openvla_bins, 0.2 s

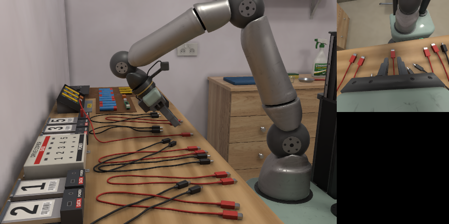R 17 26 1040, 64 72 27, 13 25 -96, 24. Camera 335, 0 -97 -25

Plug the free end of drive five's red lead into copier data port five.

138 136 131 130 131 121 55
